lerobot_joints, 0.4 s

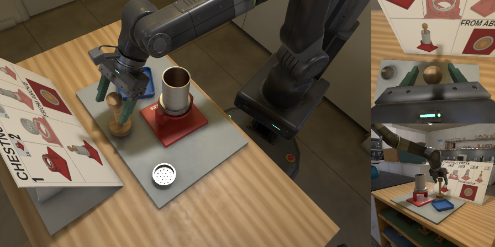R joints 24 29 75 14 46 154, 607 -272 123, 52 -4 -86, -8 -100 0, 77. Torso joints 391. Camera 823 82 700, -44 -28 -85, -63 78 7
{"j1.pos": 24.0, "j2.pos": 29.5, "j3.pos": 75.3, "j4.pos": 13.5, "j5.pos": 46.2, "j6.pos": 154.0, "grip.pos": 70, "t1.pos": 391.4}

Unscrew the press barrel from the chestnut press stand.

{"j1.pos": 24.0, "j2.pos": 29.3, "j3.pos": 75.0, "j4.pos": 13.4, "j5.pos": 46.7, "j6.pos": 154.2, "grip.pos": 78, "t1.pos": 391.5}
